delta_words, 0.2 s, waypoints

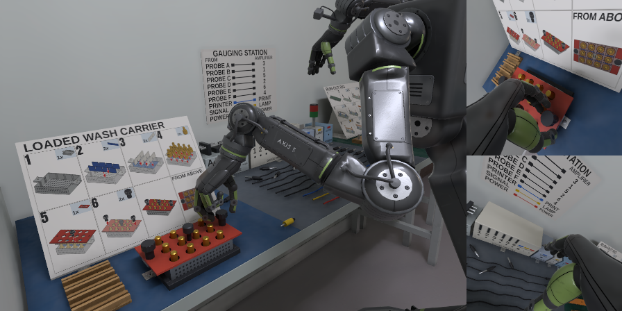R 307 31 1071, 0 100 0, -39 0 92, 96, tips 15 -12 123, 21 106 124, 4 106 125, -13 107 122, -28 104 102. L -47 317 618, 17 99 3, 97 -17 17, 36, tips 15 -21 124, 24 -72 126, 6 -72 126, -10 -40 66, -22 -40 60. Base. Camera 394, -2 29 96, 100 6 0

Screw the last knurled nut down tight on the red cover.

R away 1 tipaway 0 L right 1 down 1 away 1 ccw 10 tipright 1t500500500i500500500m500500500r500500500l500500500 B500500500
